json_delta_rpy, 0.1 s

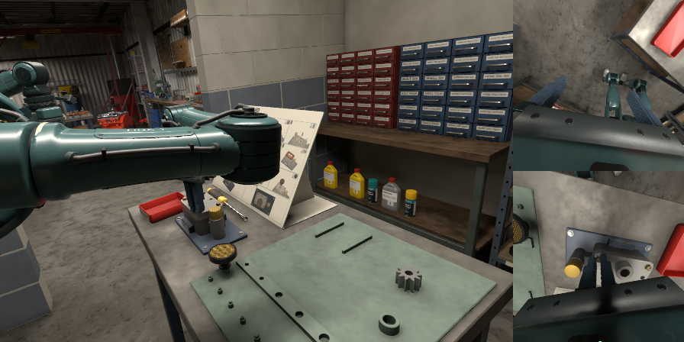R 435 -117 80, 0 0 -100, -3 100 0, 9. L 337 318 213, 0 0 -100, 0 -100 0, 110. Base. Camera 11 -631 376, 75 57 -33, 58 -81 -10

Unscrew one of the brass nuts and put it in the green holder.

{"right": {"rotation": {"roll": 0.1, "pitch": 0.1, "yaw": 12.9}, "grip": 0.00}}
